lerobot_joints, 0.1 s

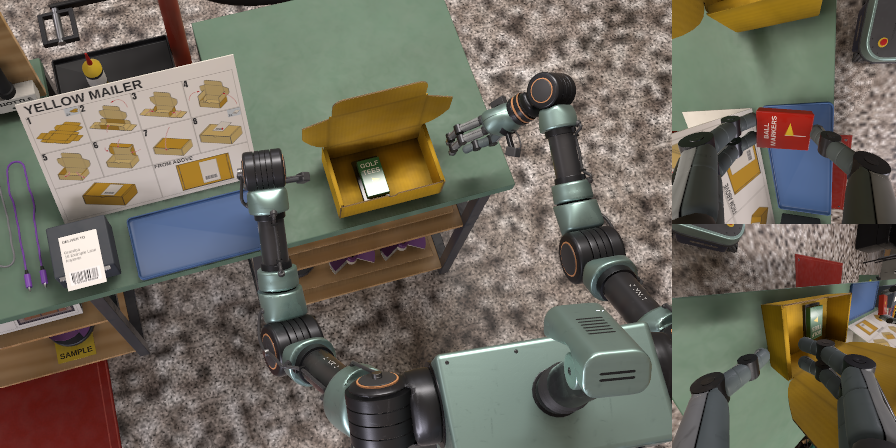R joints 44 -4 62 36 -103 -82, 618 -59 959, -4 62 -79, -5 79 62, 31, tips 0 -24 145, 12 24 147, -12 23 146. L joints 29 20 92 21 -110 -2, 574 350 955, 19 -2 -98, -98 4 -19, 55, tips 0 36 145, 12 -36 147, -12 -36 147. Torso joints 751. Base. Camera -73 378 2583, 33 -9 -94, -16 -99 4
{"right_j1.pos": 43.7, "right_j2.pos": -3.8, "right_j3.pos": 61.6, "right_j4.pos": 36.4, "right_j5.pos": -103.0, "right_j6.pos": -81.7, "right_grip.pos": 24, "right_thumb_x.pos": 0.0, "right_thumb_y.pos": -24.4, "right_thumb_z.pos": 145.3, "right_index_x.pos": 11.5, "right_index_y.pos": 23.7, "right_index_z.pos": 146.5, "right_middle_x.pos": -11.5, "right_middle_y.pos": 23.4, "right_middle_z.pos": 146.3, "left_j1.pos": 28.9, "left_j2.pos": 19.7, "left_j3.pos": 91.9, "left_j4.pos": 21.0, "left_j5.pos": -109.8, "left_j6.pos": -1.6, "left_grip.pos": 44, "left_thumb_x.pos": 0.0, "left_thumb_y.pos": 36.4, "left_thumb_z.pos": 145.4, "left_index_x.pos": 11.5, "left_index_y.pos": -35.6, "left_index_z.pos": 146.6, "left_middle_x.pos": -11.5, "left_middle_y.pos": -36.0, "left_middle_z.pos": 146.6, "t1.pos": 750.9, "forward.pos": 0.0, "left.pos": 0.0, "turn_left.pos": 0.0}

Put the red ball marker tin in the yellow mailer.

{"right_j1.pos": 43.8, "right_j2.pos": -3.8, "right_j3.pos": 61.6, "right_j4.pos": 36.4, "right_j5.pos": -102.9, "right_j6.pos": -81.7, "right_grip.pos": 25, "right_thumb_x.pos": 0.0, "right_thumb_y.pos": -23.9, "right_thumb_z.pos": 145.3, "right_index_x.pos": 11.5, "right_index_y.pos": 23.2, "right_index_z.pos": 146.8, "right_middle_x.pos": -11.5, "right_middle_y.pos": 23.2, "right_middle_z.pos": 146.4, "left_j1.pos": 31.4, "left_j2.pos": 14.2, "left_j3.pos": 90.6, "left_j4.pos": 16.2, "left_j5.pos": -111.1, "left_j6.pos": -14.2, "left_grip.pos": 32, "left_thumb_x.pos": 0.0, "left_thumb_y.pos": 25.1, "left_thumb_z.pos": 143.3, "left_index_x.pos": 11.5, "left_index_y.pos": -25.7, "left_index_z.pos": 145.3, "left_middle_x.pos": -11.5, "left_middle_y.pos": -26.2, "left_middle_z.pos": 145.4, "t1.pos": 750.9, "forward.pos": -0.1, "left.pos": 0.1, "turn_left.pos": 0.0}
